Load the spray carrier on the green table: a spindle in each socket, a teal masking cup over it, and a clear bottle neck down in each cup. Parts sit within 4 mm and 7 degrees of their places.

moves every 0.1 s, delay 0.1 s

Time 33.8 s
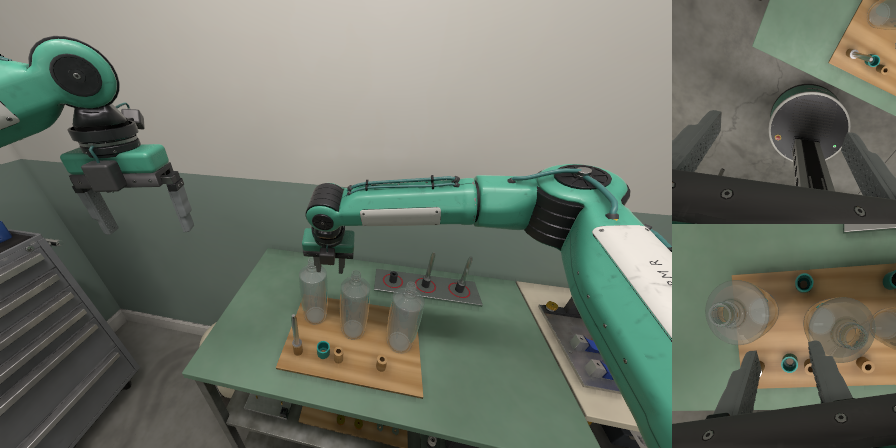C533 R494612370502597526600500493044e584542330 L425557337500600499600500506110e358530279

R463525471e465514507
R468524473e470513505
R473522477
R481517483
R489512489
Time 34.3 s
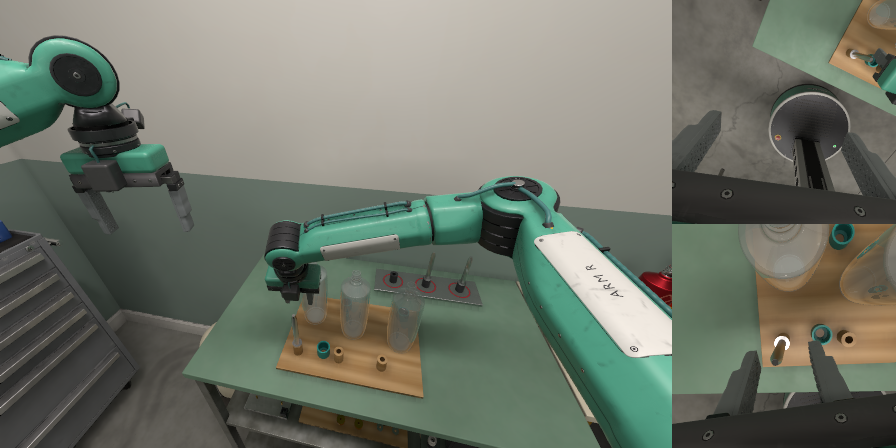C533 R477625357502597526600499493044e567547333 L425557337500600499600500506110e358530279

R495507494
hold
hold
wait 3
R502499499
R503499499
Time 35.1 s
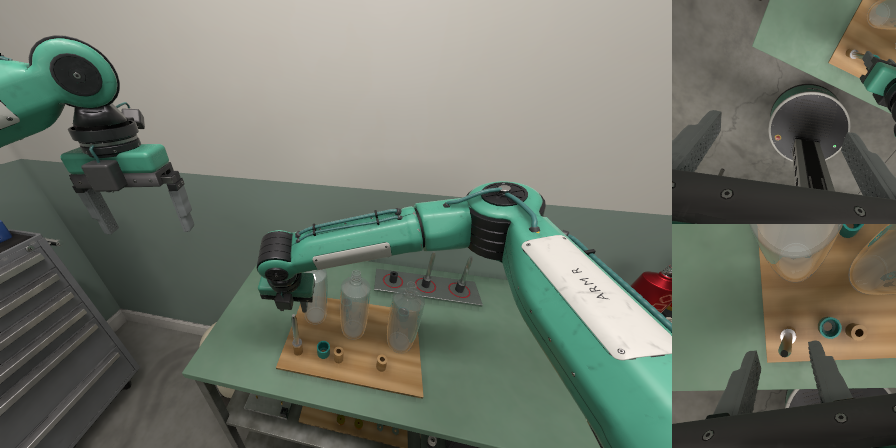C533 R474627355502597526600500493044e564550334 L425557337500600499600500506110e358530279

hold
hold
hold
R500504499
R500510500
R499519500
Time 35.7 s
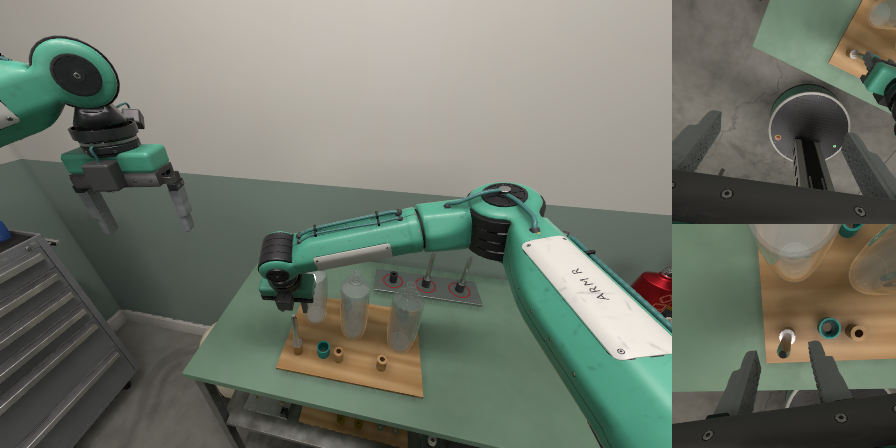C533 R475629355502597526600500493044e564550334 L425557337500600499600500506110e358530279

R499524499
R500526499
R501524500e495514501
R501518499e496510500 Le501500502
R501512498e497507500
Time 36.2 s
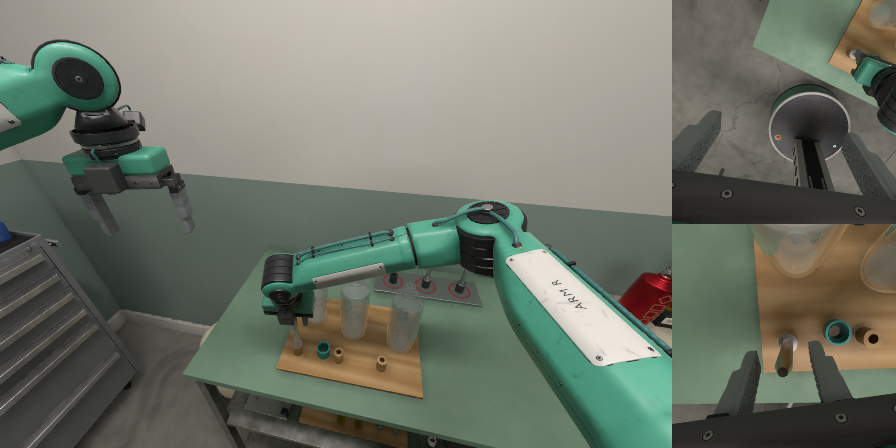C533 R474642355502597526600500493044e562559334 L425558337500600499600500506110e358532279

hold
R501499500
R501499499
hold
R501499499500500500460
R500499499500500500460
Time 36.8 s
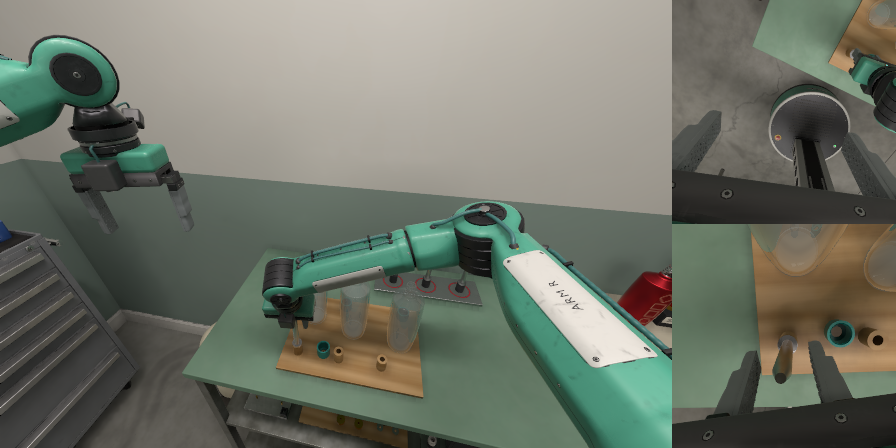C533 R474643355502597526600500493044e561559334 L425557337500600499600500506110e358530279

R500499499500500500466
hold
R501498499
R501491499
R501482499
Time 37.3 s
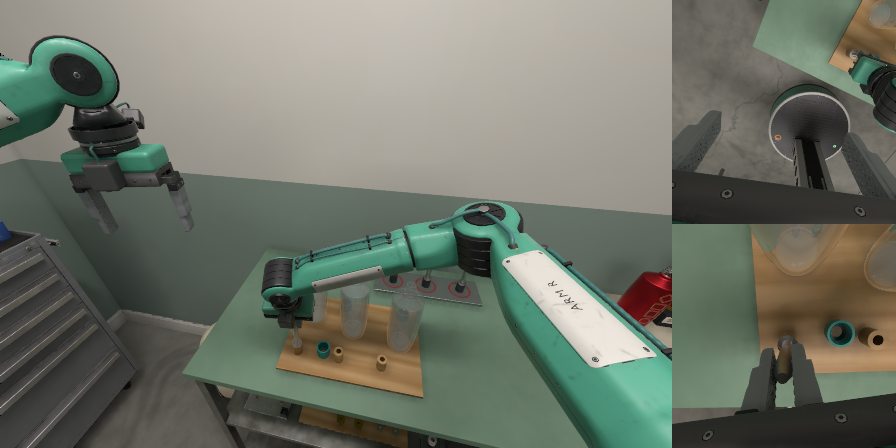C533 R474643355502597526600499493014e561559334 L425557337500600499600500506110e358530279

R501470499
R503461500
R510452504e513475498
R519450509e520473497
R526450513e526473495
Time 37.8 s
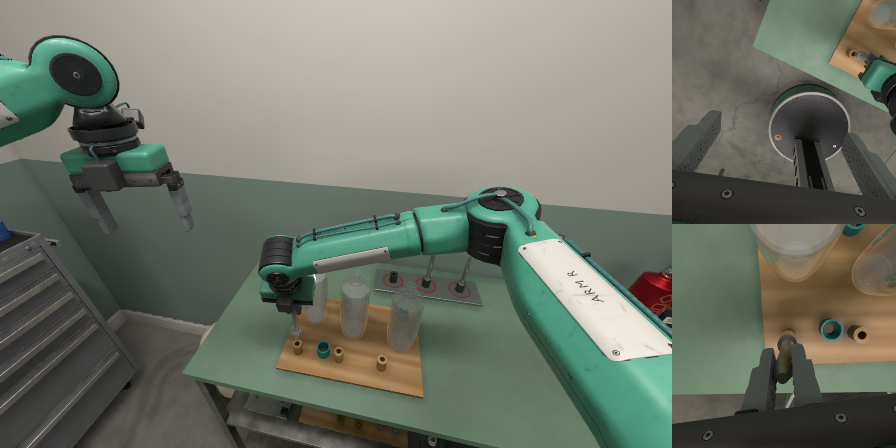C533 R475628356502597526600499493014e565550334 L425557337500600499600500506110e358530279

R530454516e528477494
R531456520e528481493
R532459524501500500500e526484493
R533465529e524488493
R534471534e521492494
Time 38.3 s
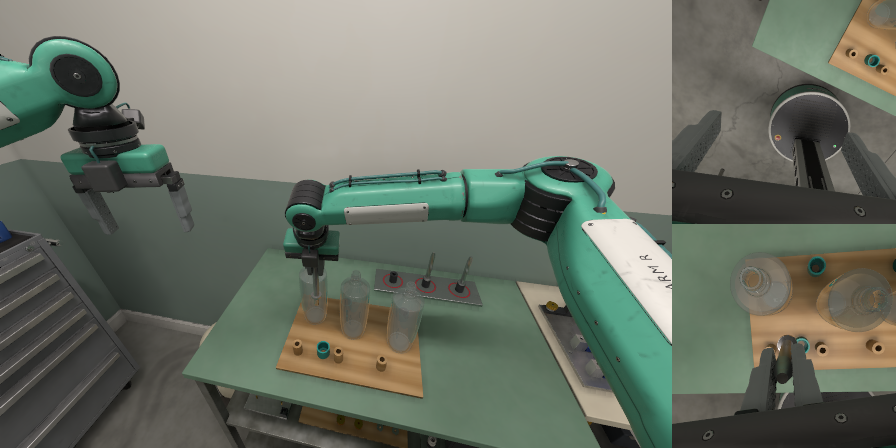C533 R489605366502597526600500493014e579538330 L425557337500600499600500506110e358530279

R535481539e517499496
R536491541e515504497
R537502541e513510499
R538510540e512514500
R538517537e511515500
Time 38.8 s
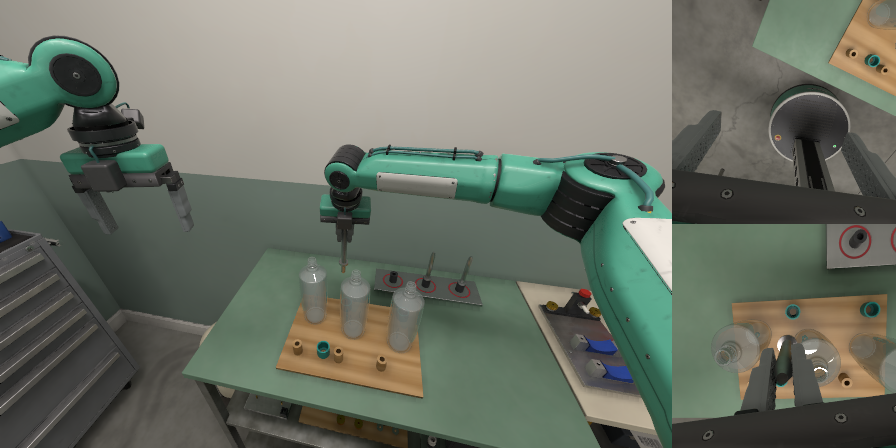C533 R507597386502597525600500493014e589538328 L425557337500600499600500506110e358530279

R539521534
R539524531
R539525530
R539527529
R539528528
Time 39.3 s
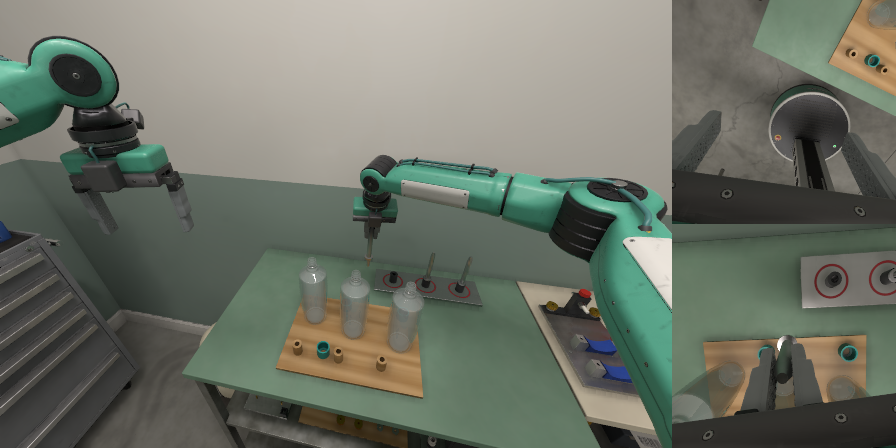C533 R526609404502597525600500493014e596547327 L425557336500600499600500506110e358530279

R540529527e502519501
R538529525e499519502
R533526522e496517502
R528523518
R520518512
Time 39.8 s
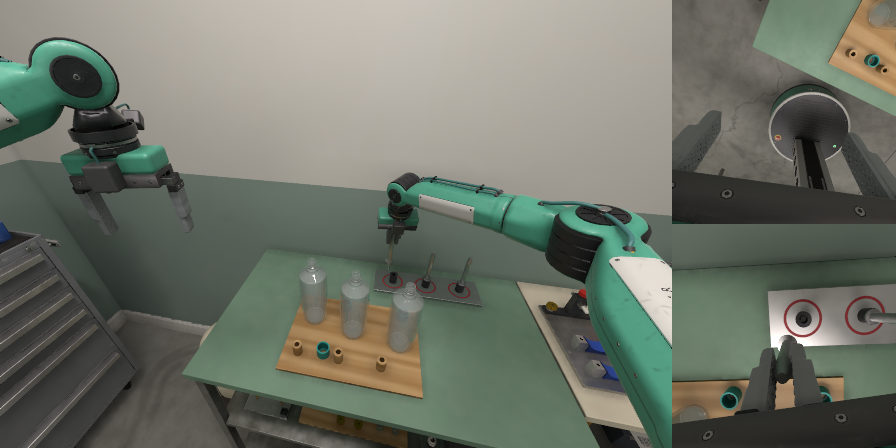C533 R546624419501597525600500493014e597556327 L425557336500600499600500506110e357530279

R512512507
R506506501
hold
hold
R500498499
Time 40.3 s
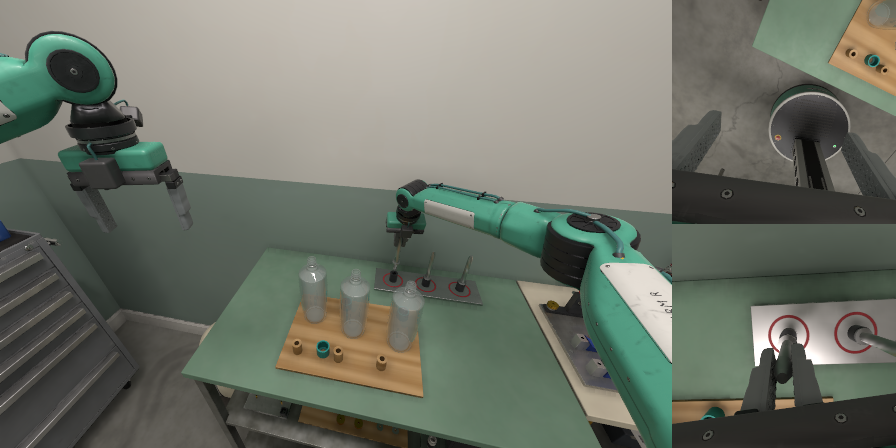C533 R552630423501597526600500493014e597560328 L425556336500600499600500506110e358530279

R500499499
hold
R499502499500500499500
R499505499
R499507499
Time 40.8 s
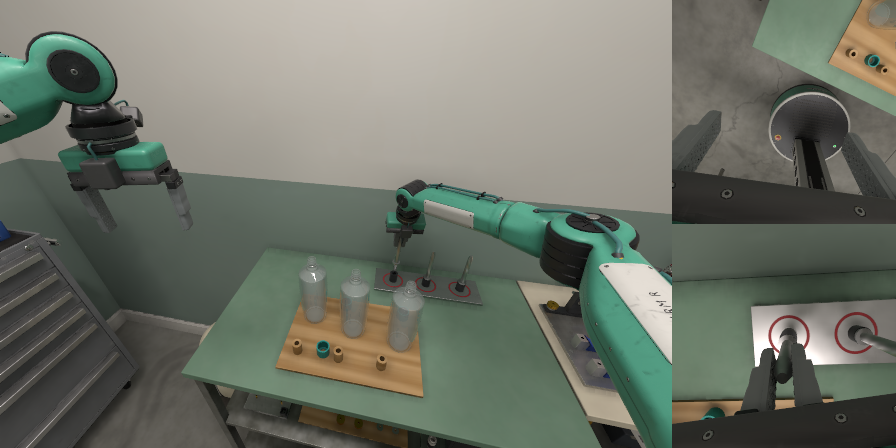C533 R552630423502597525600500493014e596560328 L425556336500600499600500506110e358530279

R500507499
R500506498
R501506498
R501509498
R501511499499500500500
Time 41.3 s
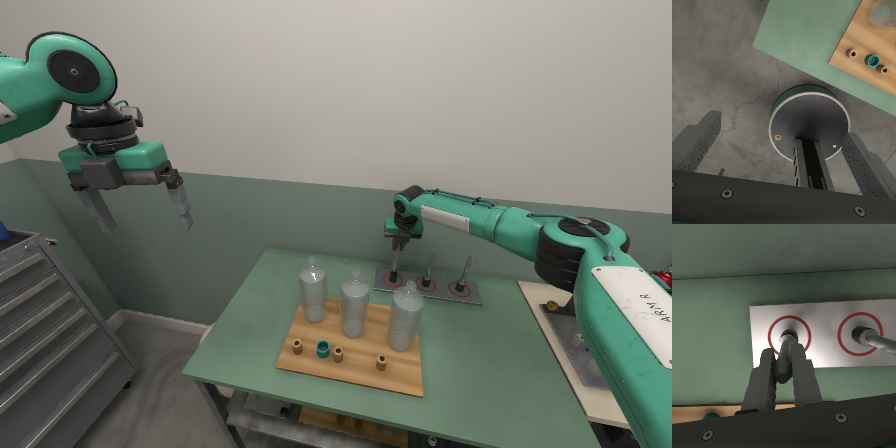C533 R551635423502597525600499493014e595562328 L425556336500600499600500506110e358530279

R500513499
R500511498500500500500
R501509498
R501505498
R500502498
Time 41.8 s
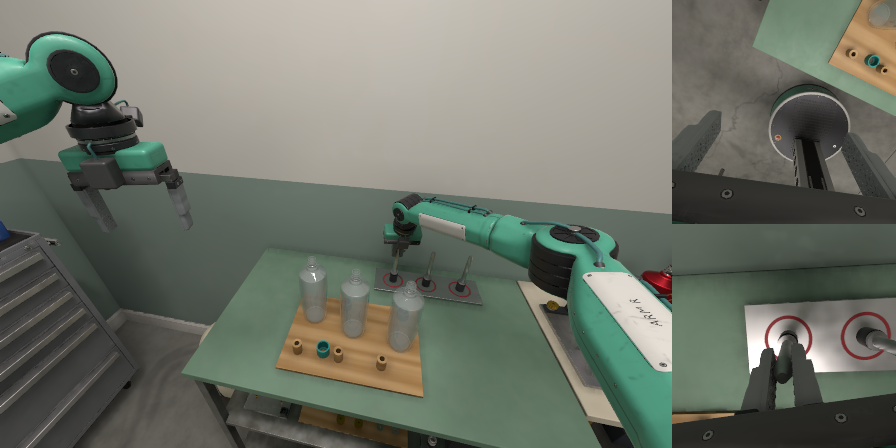C533 R551641423502597525600499493014e594566328 L425556336500600499600500506110e358530279

R500500498
hold
hold
R501500499500500500530
hold
